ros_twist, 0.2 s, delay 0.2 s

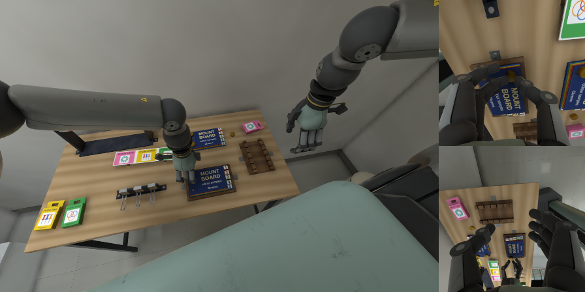R 334 -377 229, 0 0 -100, -98 18 0, 60, tips 0 -39 145, 23 38 146, 0 38 146, -23 38 146. L 431 -27 65, 0 0 -100, 91 -40 0, 8, tips 0 13 145, 23 -29 147, 0 -13 146, -23 -29 147. Base. Head -22 55. Camera 121 -29 656, 53 -21 -82, -37 -93 0

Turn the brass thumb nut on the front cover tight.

right_twist: {linear: {x: 0.000, y: 0.000, z: 0.000}, angular: {x: 0.00, y: 0.00, z: 0.00}}
right_gripper: {position: 0.060}
right_thumb: {thumb_x: 0.000, thumb_y: 0.000, thumb_z: 0.000}
right_index: {index_x: 0.000, index_y: 0.000, index_z: 0.000}
right_middle: {middle_x: 0.000, middle_y: 0.000, middle_z: 0.000}
right_ring: {ring_x: 0.000, ring_y: 0.000, ring_z: 0.000}
left_twist: {linear: {x: -0.004, y: 0.001, z: -0.003}, angular: {x: 0.00, y: 0.00, z: 2.18}}
left_gripper: {position: 0.008}
left_thumb: {thumb_x: 0.000, thumb_y: 0.000, thumb_z: 0.000}
left_index: {index_x: 0.000, index_y: 0.000, index_z: 0.000}
left_middle: {middle_x: 0.000, middle_y: 0.000, middle_z: 0.000}
left_ring: {ring_x: 0.000, ring_y: 0.000, ring_z: 0.000}
cmd_vel: {linear: {x: 0.000, y: 0.000}, angular: {z: 0.00}}
head: {pan: 0.00, tilt: 0.00}
